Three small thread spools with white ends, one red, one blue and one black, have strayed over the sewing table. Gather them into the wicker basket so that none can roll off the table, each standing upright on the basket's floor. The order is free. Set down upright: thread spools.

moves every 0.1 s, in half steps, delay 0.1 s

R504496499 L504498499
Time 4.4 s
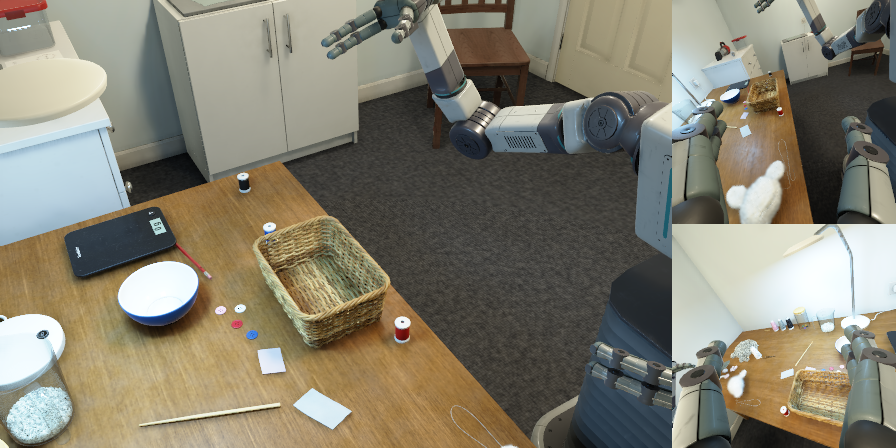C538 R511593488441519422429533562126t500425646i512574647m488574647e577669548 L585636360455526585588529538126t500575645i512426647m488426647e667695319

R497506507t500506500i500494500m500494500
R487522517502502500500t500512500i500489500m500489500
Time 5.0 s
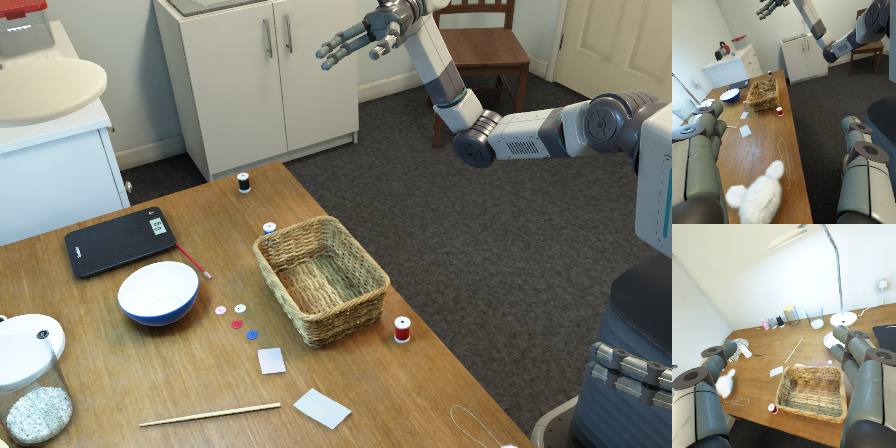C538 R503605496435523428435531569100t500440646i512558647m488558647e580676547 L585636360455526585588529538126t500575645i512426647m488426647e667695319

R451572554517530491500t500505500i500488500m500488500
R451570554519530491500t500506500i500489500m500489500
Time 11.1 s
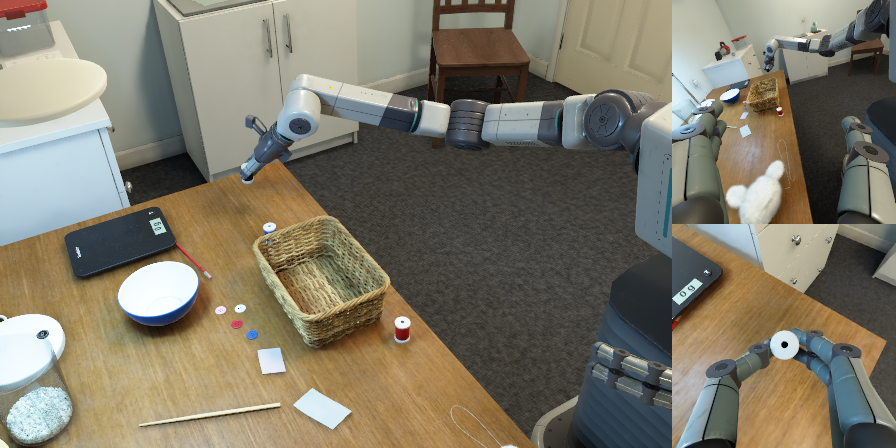C538 R444691548440575527541500591009t500487645i512512646m488514646e572664546 L585636359455526585588529538126t500575645i512426647m488426647e667695319

hold
hold
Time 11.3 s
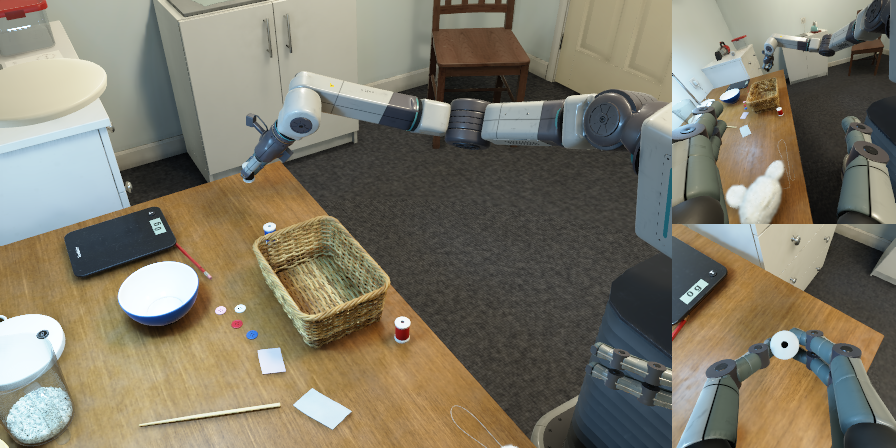C538 R445690547440575528542500591009t500487645i512512646m488514646e572664546 L585636360455526585588529538126t500575645i512426647m488426647e667695319

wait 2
R504494499
R506492499
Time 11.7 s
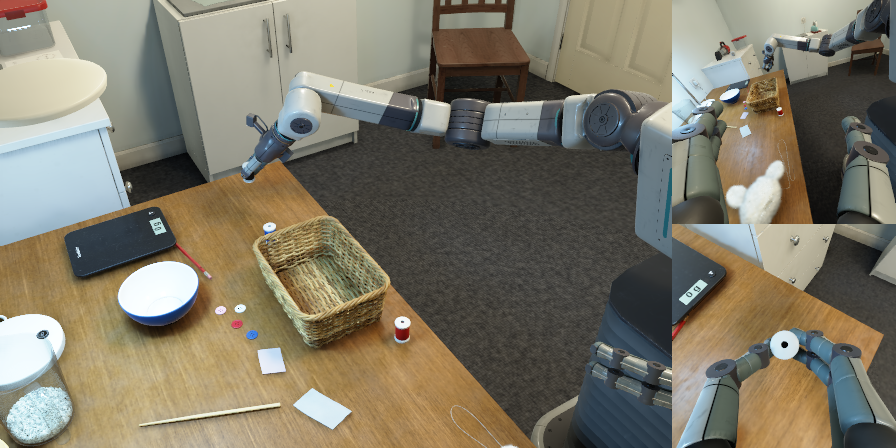C538 R445690547440575528542500591009t500487645i512512646m488514646e572664546 L585636360455526585588529538126t500575645i512426647m488426647e667695319

hold
hold
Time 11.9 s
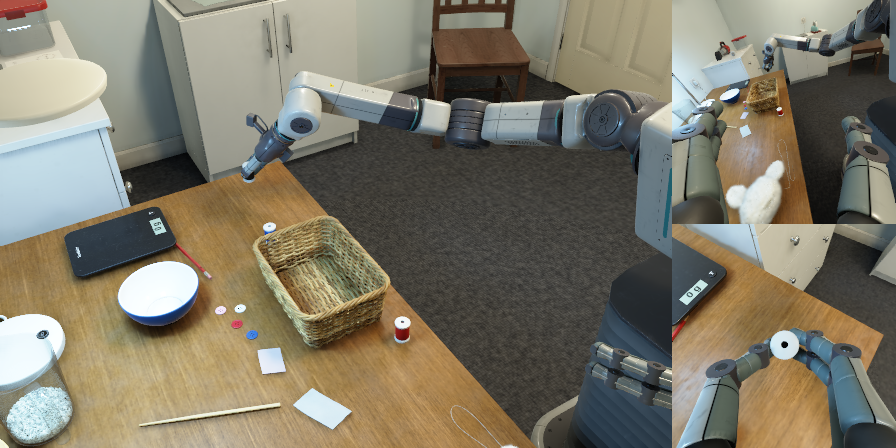C538 R445690547440575528542500591009t500487645i512512646m488514646e572664547 L585636360455526585588529538126t500575645i512426647m488426647e667695319

R504496499
hold
R504494497
R511484482
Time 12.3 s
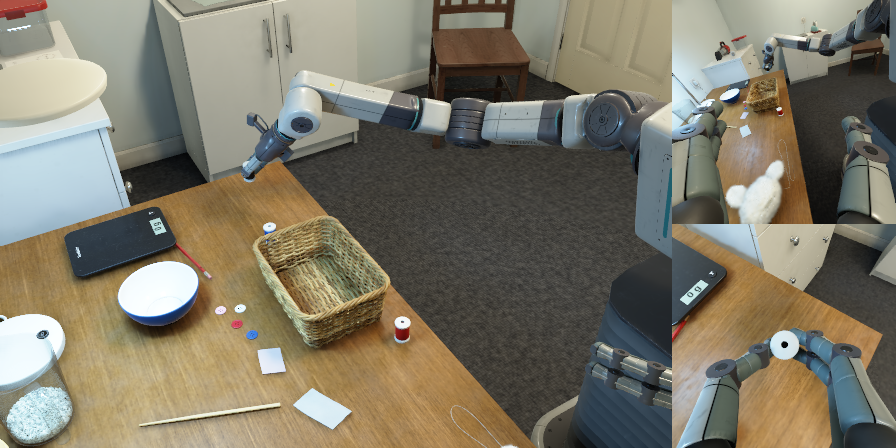C538 R445690547440575528542500591009t500487645i512512646m488514646e572664547 L585636360455526585588529538126t500575645i512426647m488426647e667695319

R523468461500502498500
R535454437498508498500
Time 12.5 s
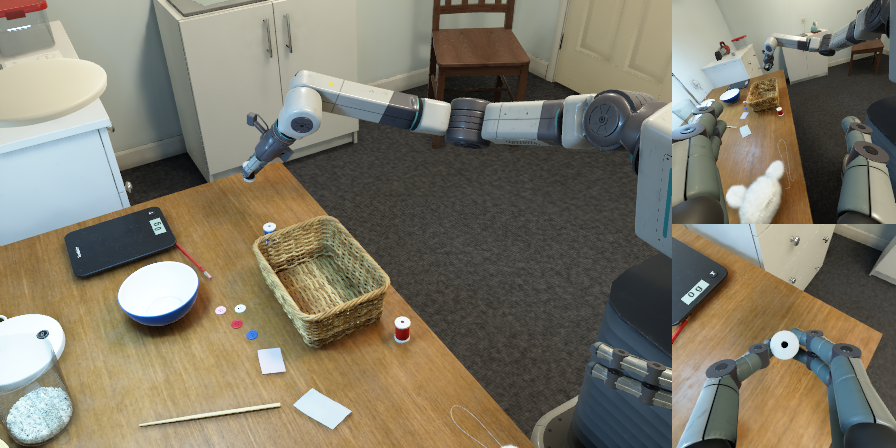C538 R446688544440575528542500591009t500487645i512512646m488514646e572664547 L585636360455526585588529538126t500575645i512426647m488426647e667695319

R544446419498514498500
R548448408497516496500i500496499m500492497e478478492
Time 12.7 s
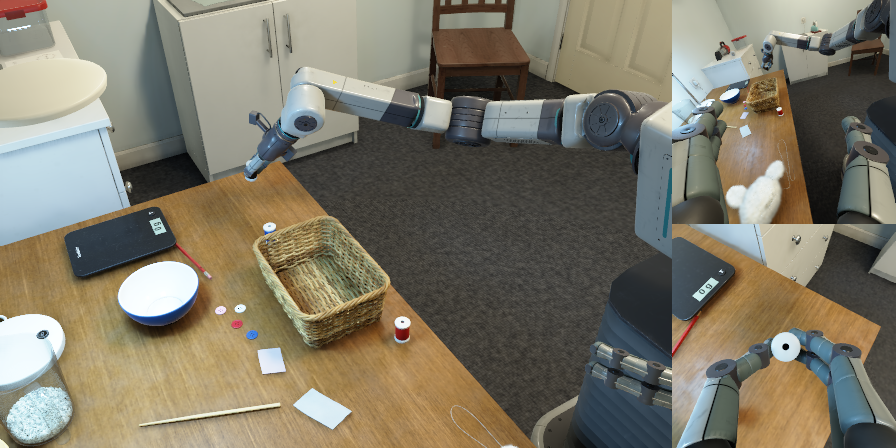C538 R450684538442576529545500589006t500488644i512512646m488512646e572663547 L585636360455526585588529538126t500575645i512426647m488426647e667695319

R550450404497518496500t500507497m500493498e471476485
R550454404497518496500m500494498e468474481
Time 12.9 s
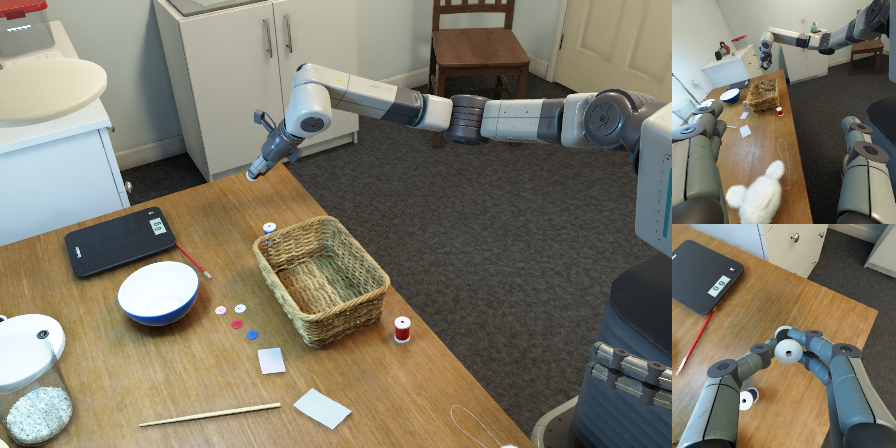C538 R456678525445577533552500585006t500488644i512512646m488511645e569660547 L585636359455526585588529538126t500575645i512426647m488426647e667695319

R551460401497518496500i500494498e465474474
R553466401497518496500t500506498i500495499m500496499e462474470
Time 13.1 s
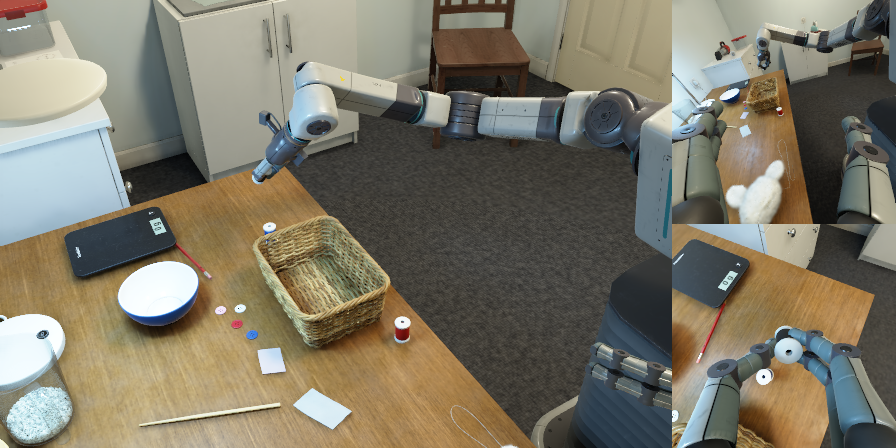C538 R461674515448578536557500582006t500489644i512513646m488511645e566657545 L585636360455526585588529538126t500575645i512426647m488426647e667695319

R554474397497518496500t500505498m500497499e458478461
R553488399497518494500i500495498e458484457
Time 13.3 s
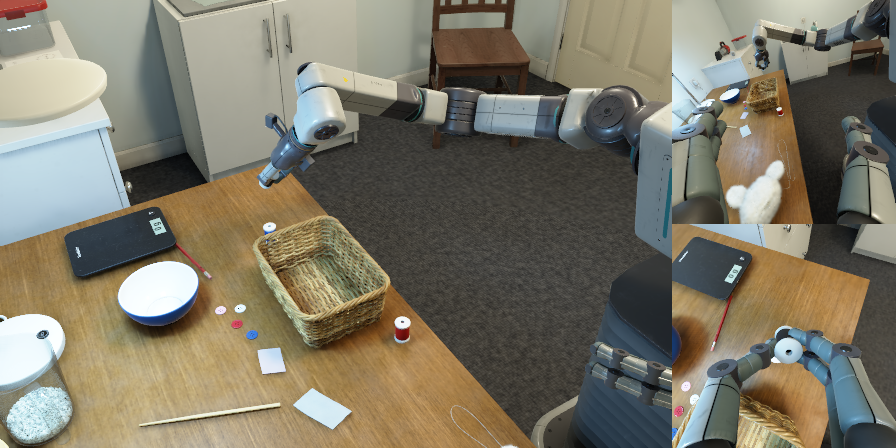C538 R466672505452578539563500578006t500489645i512513647m488511646e563654542 L585636360455526585588529538126t500575645i512426647m488426647e667695319

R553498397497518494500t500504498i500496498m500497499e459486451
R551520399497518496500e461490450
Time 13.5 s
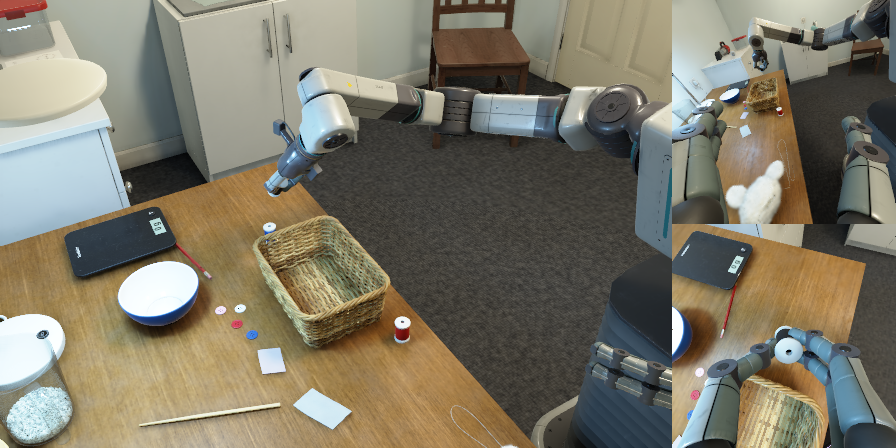C538 R470671497455579540566500575006t500488645i512513647m488511646e559652538 L585636360455526585588529538126t500575645i512426647m488426647e667695319

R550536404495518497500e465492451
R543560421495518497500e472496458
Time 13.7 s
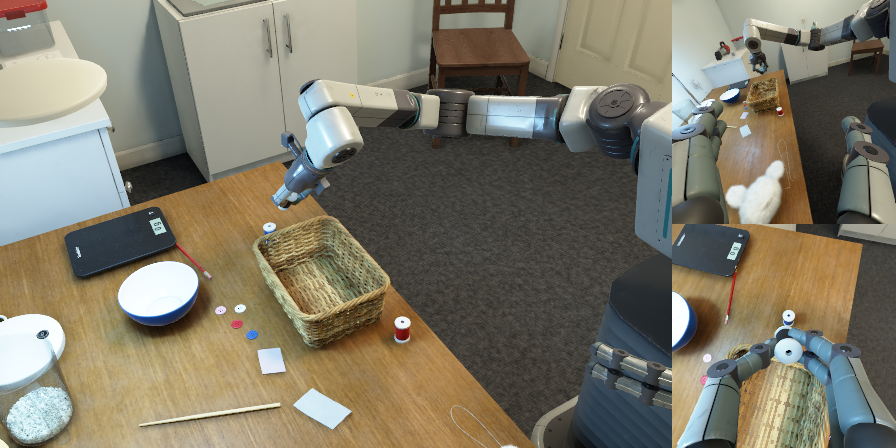C538 R476675485459580543572500569007t500488644i512512646m488512646e555651533 L585636359455526585588529538126t500575645i512426647m488426647e667695319

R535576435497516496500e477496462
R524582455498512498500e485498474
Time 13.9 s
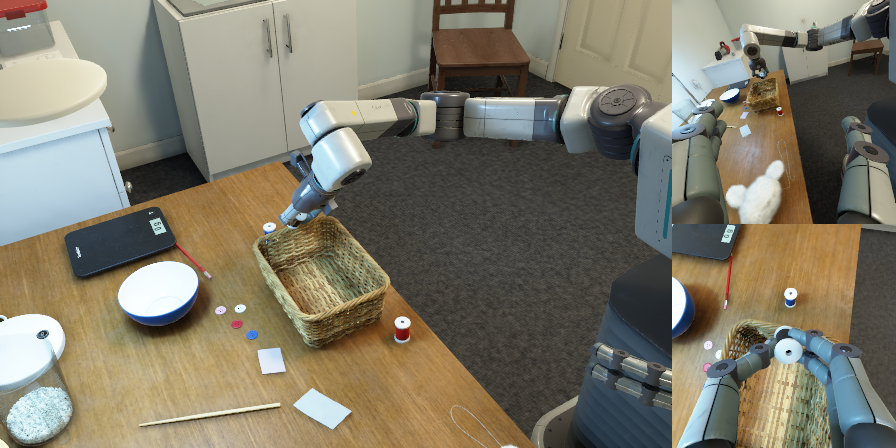C538 R479681479462581544576500565007t500488644i512512646m488512646e553650530 L585636359455526585588529538126t500575645i512426647m488426647e667695319

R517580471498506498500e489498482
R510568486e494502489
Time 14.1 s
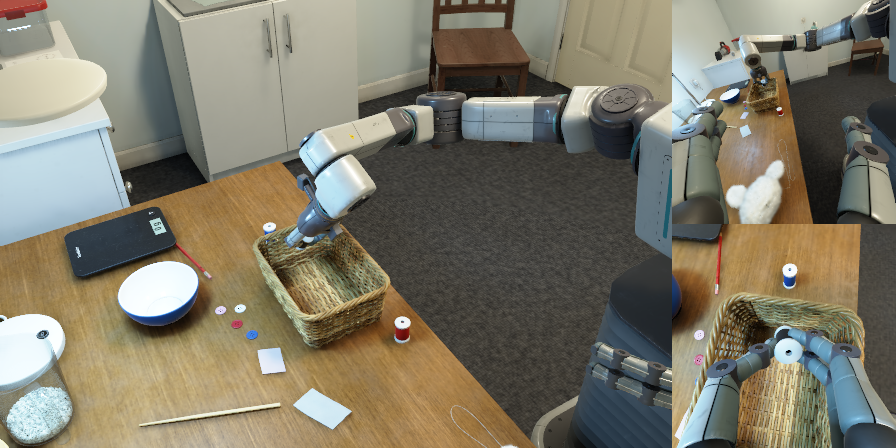C538 R481690474464582545578500563007t500488644i512512646m488512646e552650528 L585636359455526585588529538126t500575645i512426647m488426647e667695319

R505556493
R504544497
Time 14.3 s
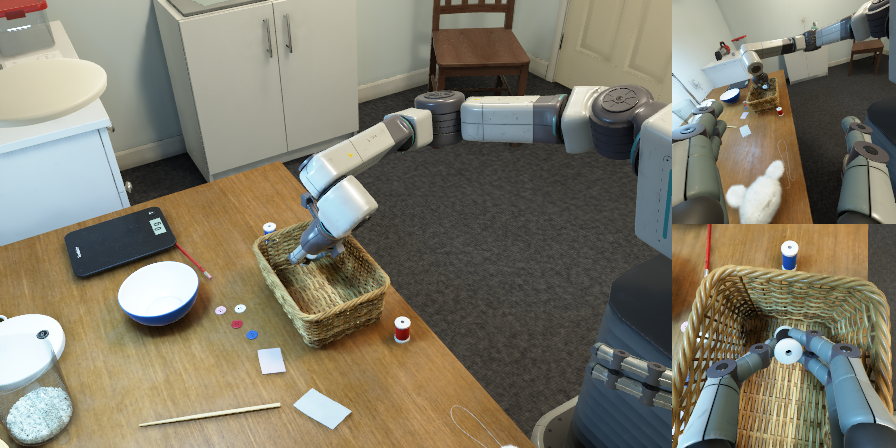C538 R482698473464582545578500562007t500488644i512512646m488512646e552651528 L585636359455526585588529538126t500575645i512426647m488426647e667695319

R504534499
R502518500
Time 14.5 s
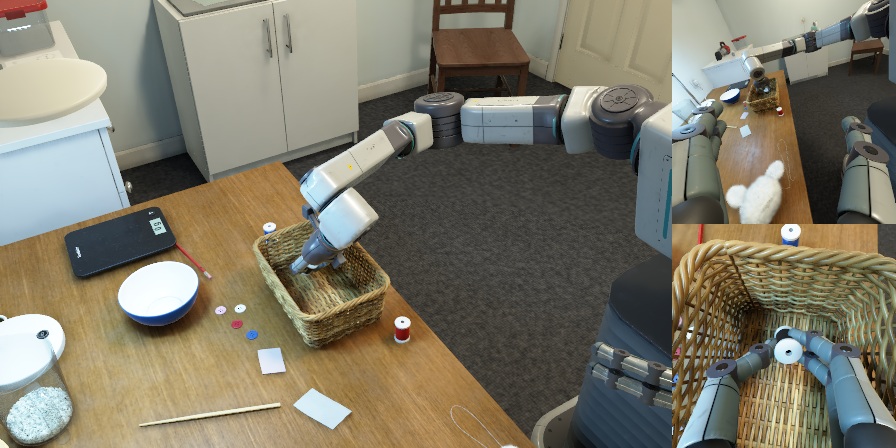C538 R482703473464582545578500562007t500488644i512512646m488512646e552652528 L585636359455526585588529538126t500575645i512426647m488426647e667695319

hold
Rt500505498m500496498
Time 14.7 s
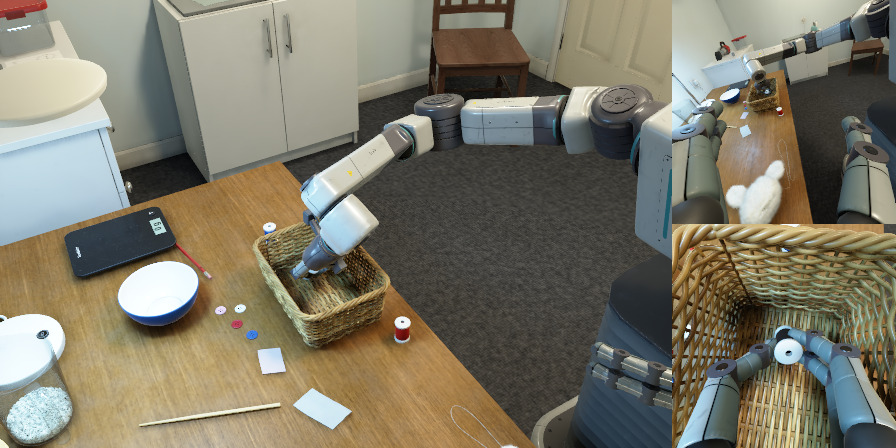C538 R482703473464582545578500562006t500488644i512512646m488512646e552652528 L585636359455526585588529538126t500575645i512426647m488426647e667695319

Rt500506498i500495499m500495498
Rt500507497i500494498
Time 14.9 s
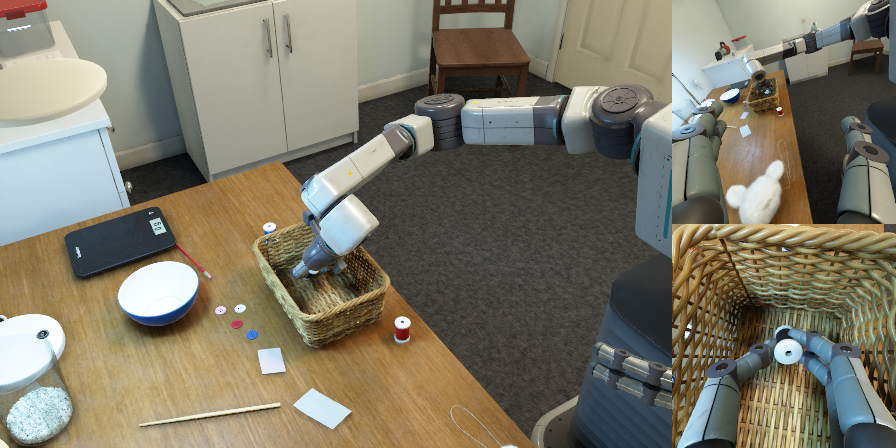C538 R482703473464582545578500562006t500488644i512512646m488511646e552652528 L585636359455526585588529538126t500575645i512426647m488426647e667695319

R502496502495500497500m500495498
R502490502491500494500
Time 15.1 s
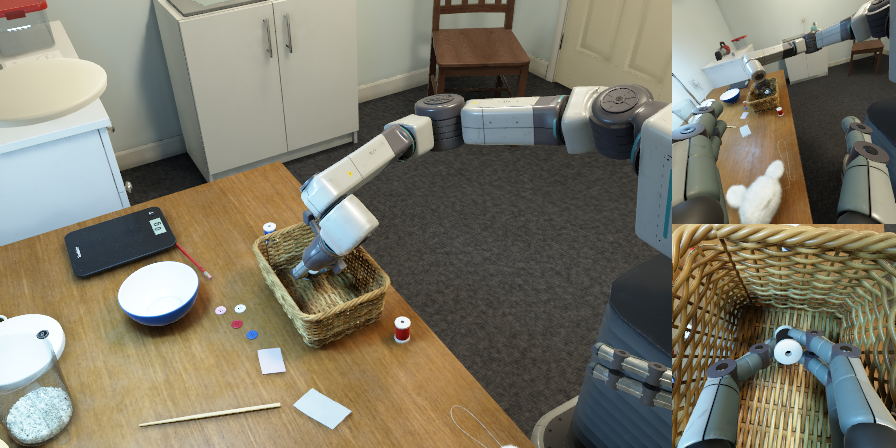C538 R482703473465582544578500562006t500488644i512512646m488511646e552652528 L585636359455526585588529538126t500575645i512426647m488426647e667695319

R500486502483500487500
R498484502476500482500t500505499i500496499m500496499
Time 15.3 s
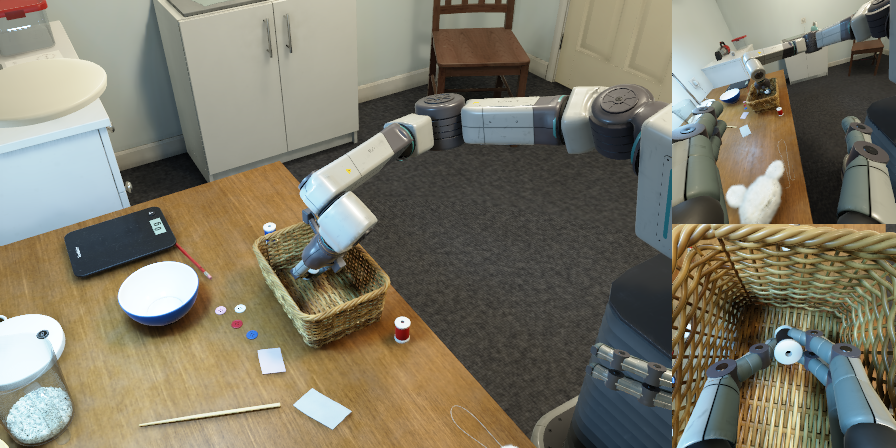C538 R482702473468586540578500562006t500488644i512512646m488511646e553652529 L585636359455526585588529538126t500575645i512426647m488426647e667695319

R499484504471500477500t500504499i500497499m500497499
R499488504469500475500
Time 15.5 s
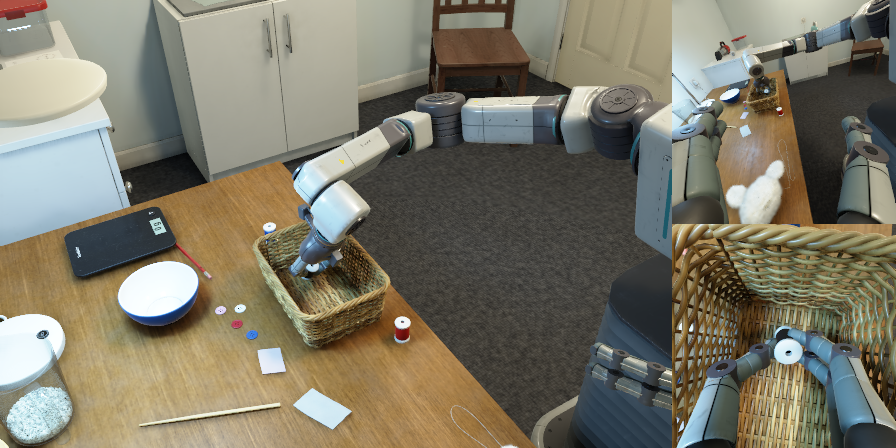C538 R482701473473590534578500562006t500488645i512512646m488511646e554651530 L585636359455526585588529538126t500575645i512426647m488426647e667695319

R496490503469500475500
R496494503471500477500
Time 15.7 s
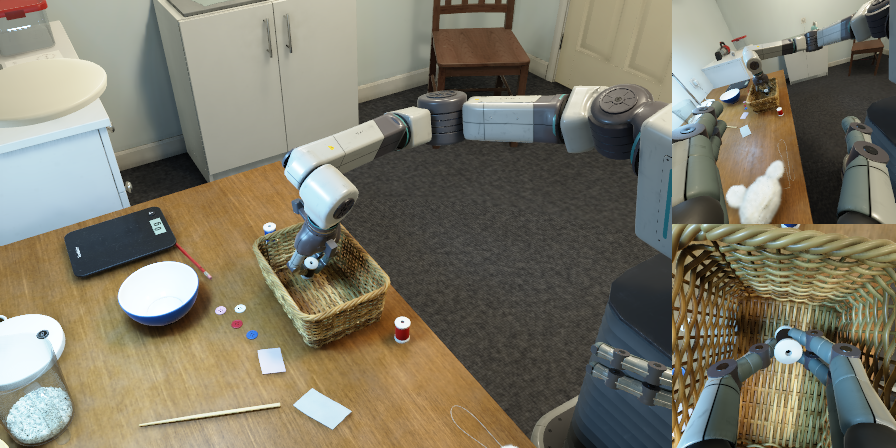C538 R482701473484597521578500562007t500488645i512512646m488512646e554651531 L585636360455526585588529538126t500575645i512426647m488426647e667695319

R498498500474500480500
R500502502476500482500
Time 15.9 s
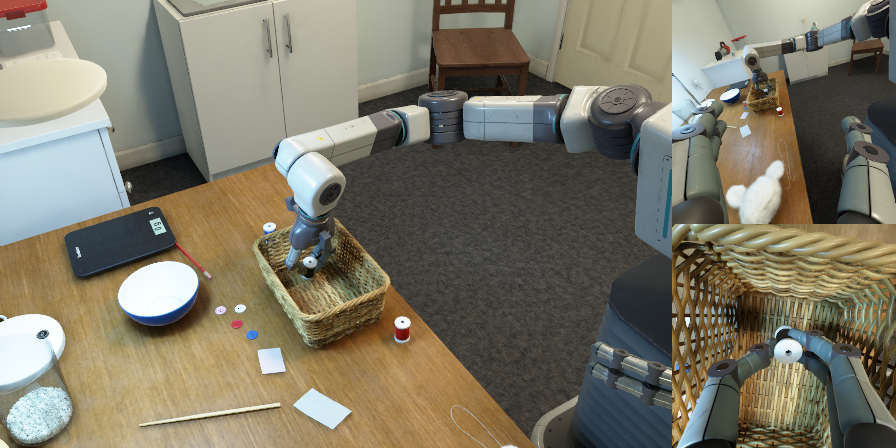C538 R481701473490599513578500562007t500488645i512512646m488512646e554651531 L585636359455526585588529538126t500575645i512426647m488426647e667695319

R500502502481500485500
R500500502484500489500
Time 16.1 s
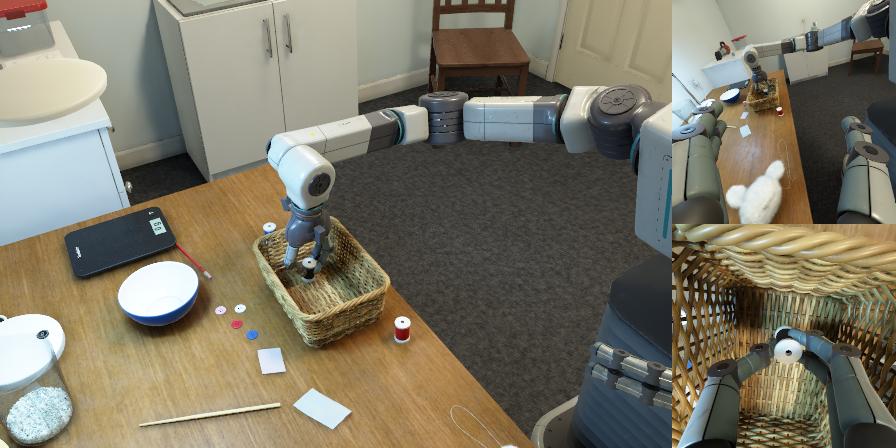C538 R481701473496600506578500562007t500488645i512512646m488512646e555652532 L585636359455526585588529538126t500575645i512426647m488426647e667695319

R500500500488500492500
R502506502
